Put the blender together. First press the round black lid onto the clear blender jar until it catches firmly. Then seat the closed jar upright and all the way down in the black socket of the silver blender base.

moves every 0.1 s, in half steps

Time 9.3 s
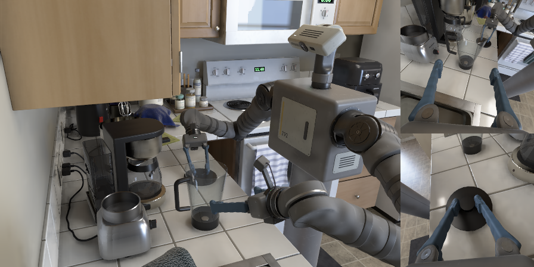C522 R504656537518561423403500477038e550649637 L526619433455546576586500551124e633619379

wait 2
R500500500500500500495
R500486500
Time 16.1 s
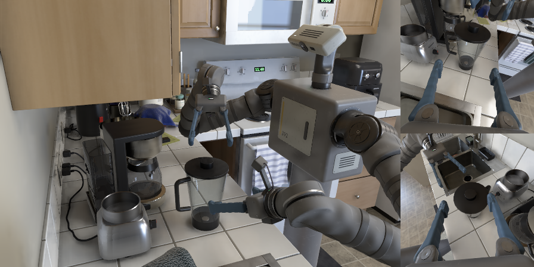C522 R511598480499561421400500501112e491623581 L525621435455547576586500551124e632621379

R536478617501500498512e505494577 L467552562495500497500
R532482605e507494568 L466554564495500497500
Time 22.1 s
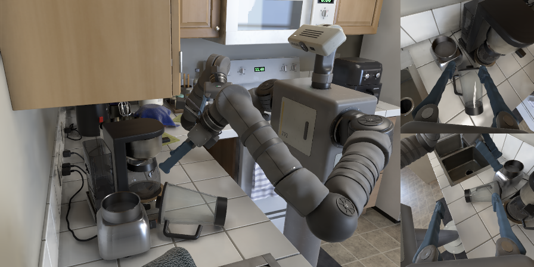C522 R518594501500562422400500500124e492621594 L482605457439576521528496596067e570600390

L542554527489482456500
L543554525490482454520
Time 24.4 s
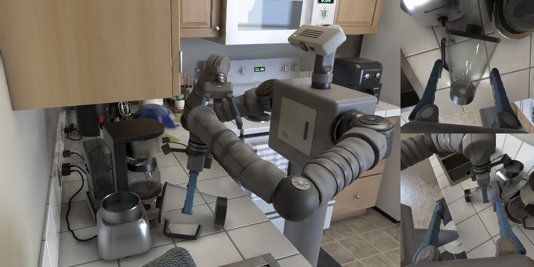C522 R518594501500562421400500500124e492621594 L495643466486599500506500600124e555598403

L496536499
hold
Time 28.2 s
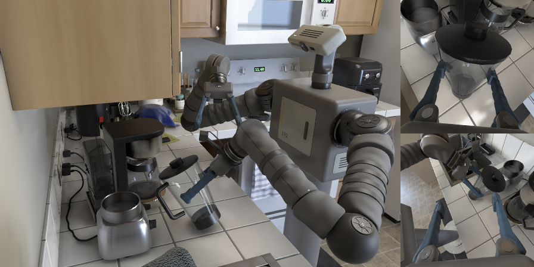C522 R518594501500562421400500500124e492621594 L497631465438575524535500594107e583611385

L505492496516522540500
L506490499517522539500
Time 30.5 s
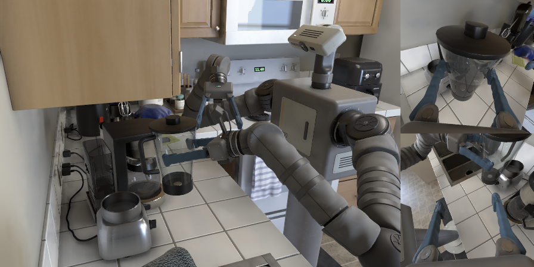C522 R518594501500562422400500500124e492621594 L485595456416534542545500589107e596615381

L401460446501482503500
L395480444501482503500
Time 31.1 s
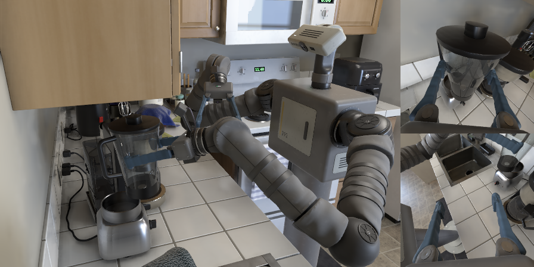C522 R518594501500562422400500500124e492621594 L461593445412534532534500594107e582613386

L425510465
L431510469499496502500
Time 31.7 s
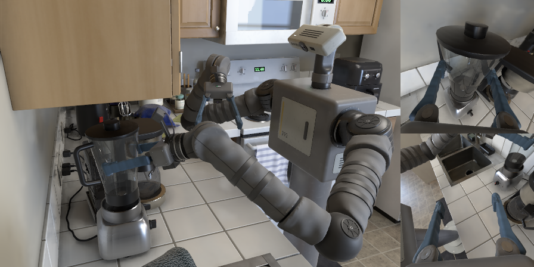C522 R518594501500562421400500500124e492621594 L450595440411534530532500595107e575612390

hold
L499502502503500509500
L498504503505500513500
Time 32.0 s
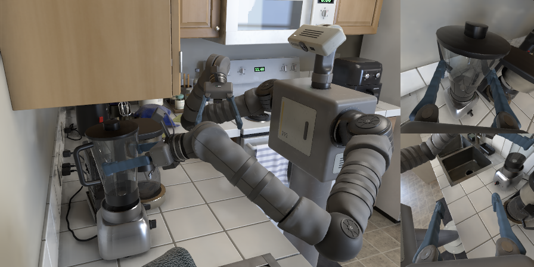C522 R518594501500562421400500500124e492621594 L450595440411533530532500595107e575613390

L499514504505500513500
L501520503
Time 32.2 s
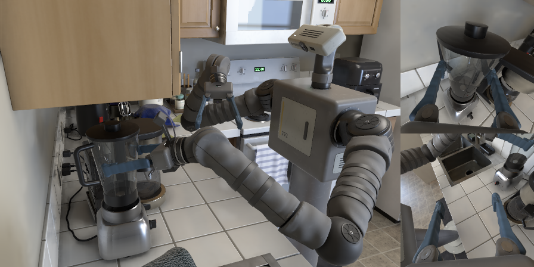C522 R518594501500562421400500500124e492621594 L450596440409529531532500595107e576616390

L502528501
L500530500
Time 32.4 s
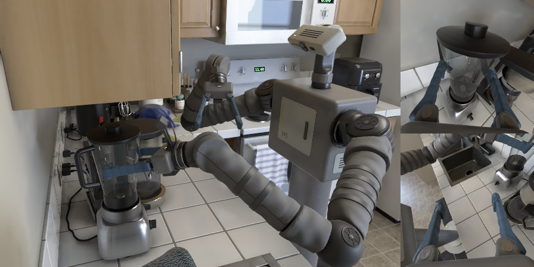C522 R518594501500562421400500500124e492621594 L450598441409527531532500595107e577618391

L500526500
hold
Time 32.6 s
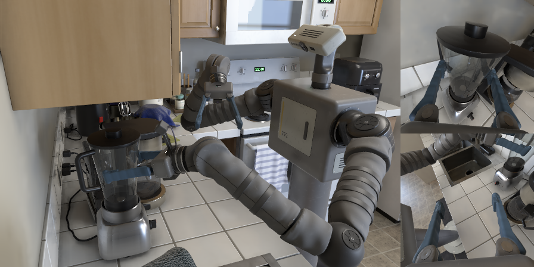C522 R518594501500562421400500500124e492621594 L450600441409527531532500595107e578620391

hold
hold
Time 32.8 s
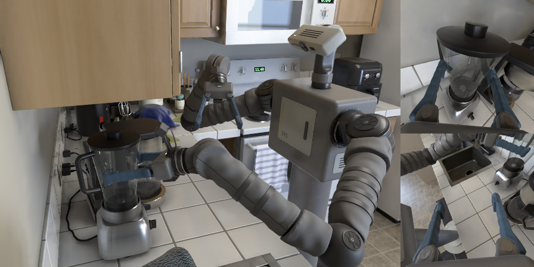C522 R518594501500562421400500500124e492621594 L450601441409527531532500595107e578620391

hold
L503510499
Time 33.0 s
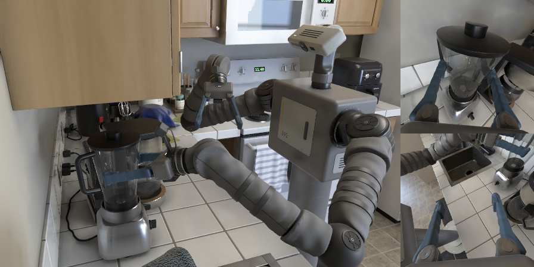C522 R518594501500562421400500500124e492621594 L450601441409527531532500595107e578620391

L503522499
L503532499
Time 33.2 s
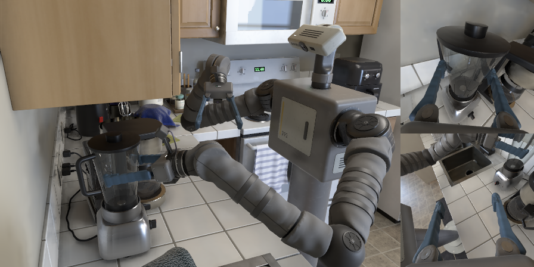C522 R518594501500562421400500500124e492621594 L450603441409527531532500595107e579621391

L501534498
L501524498
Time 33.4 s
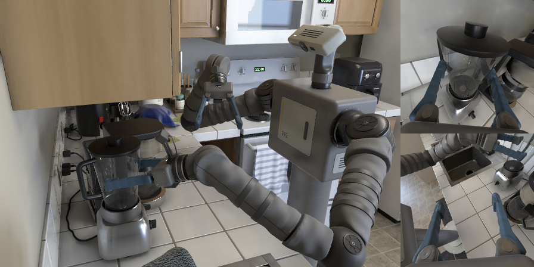C522 R518594501500562421400500500124e492621594 L450606441409527531532500595107e580623391

hold
hold
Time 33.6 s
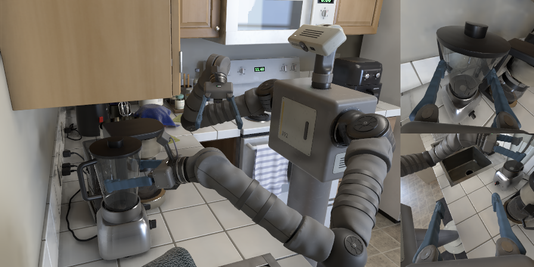C522 R518594501500562421400500500124e492621594 L450606440409526531532500595107e580624391

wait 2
L499504502
L497502501499500497517
L497500501
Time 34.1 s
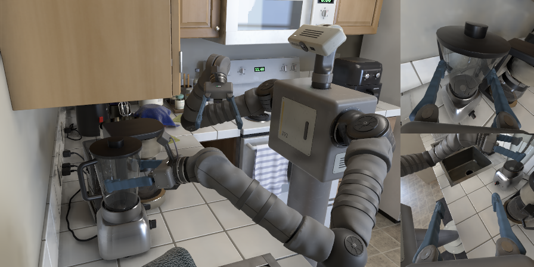C522 R518594501500562421400500500124e492621594 L451606440409526531532500595107e580624391

hold
hold
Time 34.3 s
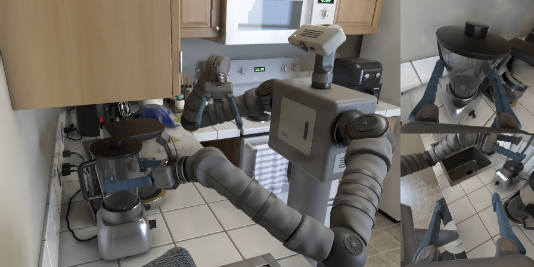C522 R518594501500562421400500500124e492621594 L450606440409527531532500595124e580623391

L506498499
L526498491
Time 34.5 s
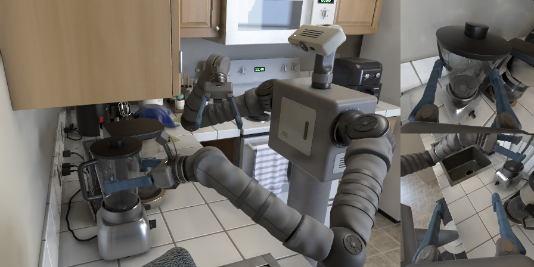C522 R518594501500562421400500500124e492621594 L450606440409527531532500595124e580623391

L550498484
L569496477
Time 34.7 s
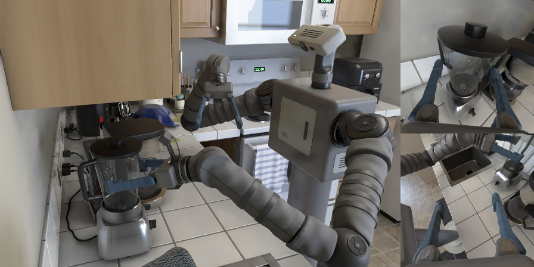C522 R518594501500562421400500500124e492621594 L453606439409527531532500595124e583623390

L579496474
L588492471
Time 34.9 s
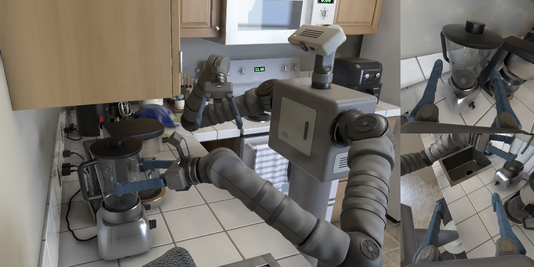C522 R518594501500562421400500500124e492621594 L459606437409527531532500595124e588623387

L598492468
L610488464
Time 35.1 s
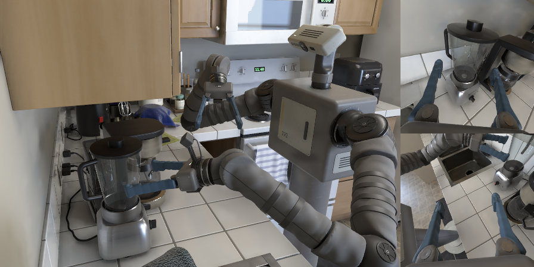C522 R518594501500562421400500500124e492621594 L467605435409527531532500595124e595623384

L617488462
L610486464
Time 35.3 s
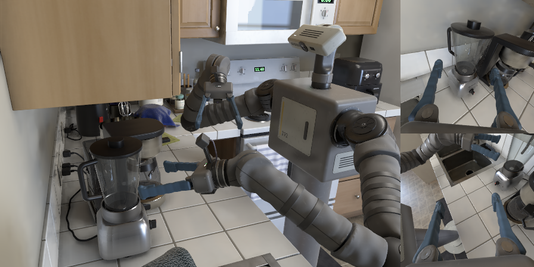C522 R518594501500562421400500500124e492621594 L476604432409527531532500595124e605621381

L594488470e607458472
L561492482
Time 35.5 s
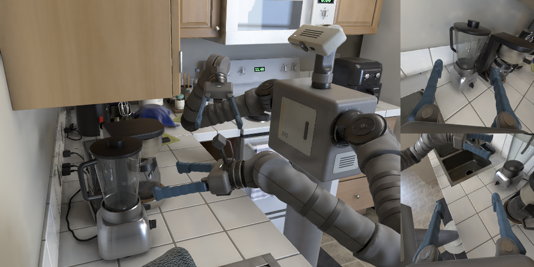C522 R518594501500562421400500500124e492621594 L484603429409527531532500595124e614618378

hold
hold
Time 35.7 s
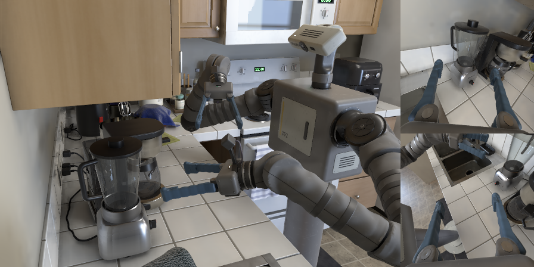C522 R518594501500562421400500500124e492621594 L488602428409527531532500595124e619616377

hold
hold
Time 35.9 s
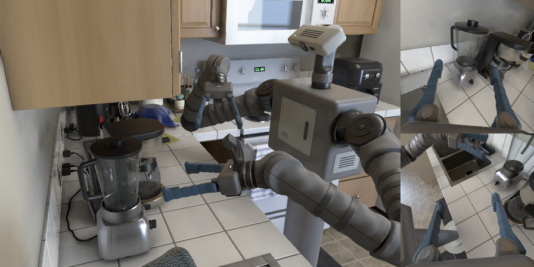C522 R518594501500562421400500500124e492621594 L488602428409527531532500595124e619616377

hold
hold
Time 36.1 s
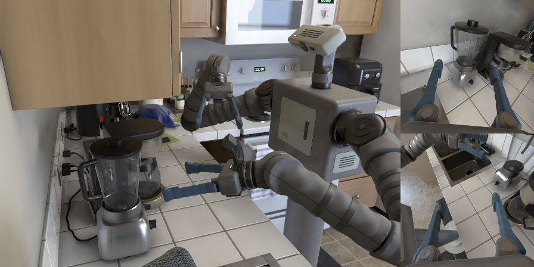C522 R518594501500562421400500500124e492621594 L488602428409527531532500595124e619615377

hold
hold
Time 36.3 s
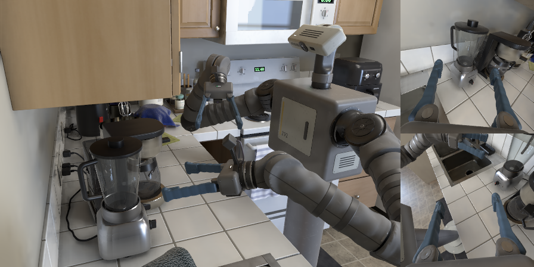C522 R518594501500562421400500500124e492621594 L488602428409527531532500595124e619615377

hold
hold
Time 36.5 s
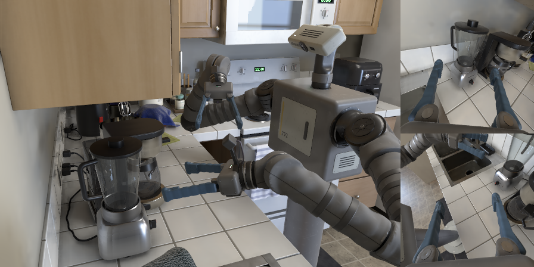C522 R518594501500562421400500500124e492621594 L488602428409527531532500595124e619615377

done
